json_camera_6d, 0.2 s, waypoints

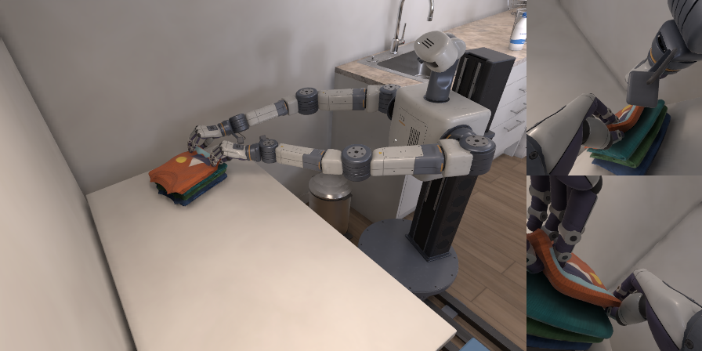R -291 -106 1362, -67 69 29, -63 -30 -72, 3, tips 15 33 126, 20 52 126, 3 52 126, -13 47 122, -28 49 110. L -187 -58 1286, -72 53 45, 69 60 40, 4, tips 16 -34 126, 21 -54 127, 4 -53 126, -13 -48 122, -28 -49 109. Base. Camera 1567, -8 -80 -59
{"right": {"position": [-0.291, -0.106, 1.362], "rotation": [0.408, 0.663, -0.628, -0.625, -0.298, -0.721], "gripper": 0.003, "thumb": [0.015, 0.033, 0.126], "index": [0.020, 0.052, 0.126], "middle": [0.003, 0.052, 0.126], "ring": [-0.013, 0.047, 0.122], "little": [-0.028, 0.049, 0.110]}, "left": {"position": [-0.187, -0.058, 1.286], "rotation": [0.061, -0.600, 0.798, 0.694, 0.600, 0.398], "gripper": 0.004, "thumb": [0.016, -0.034, 0.126], "index": [0.021, -0.054, 0.127], "middle": [0.004, -0.053, 0.126], "ring": [-0.013, -0.048, 0.122], "little": [-0.028, -0.049, 0.109]}, "base": [0.000, 0.000, 0.000]}

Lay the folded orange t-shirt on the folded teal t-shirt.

{"right": {"position": [-0.292, -0.107, 1.362], "rotation": [0.407, 0.663, -0.628, -0.627, -0.297, -0.720], "gripper": 0.000, "thumb": [0.015, 0.036, 0.124], "index": [0.021, 0.058, 0.126], "middle": [0.004, 0.059, 0.125], "ring": [-0.013, 0.057, 0.122], "little": [-0.029, 0.060, 0.111]}, "left": {"position": [-0.188, -0.060, 1.285], "rotation": [0.061, -0.600, 0.798, 0.696, 0.599, 0.397], "gripper": 0.000, "thumb": [0.015, -0.036, 0.124], "index": [0.021, -0.059, 0.126], "middle": [0.004, -0.060, 0.125], "ring": [-0.013, -0.056, 0.122], "little": [-0.028, -0.057, 0.109]}, "base": [0.000, 0.000, 0.000]}
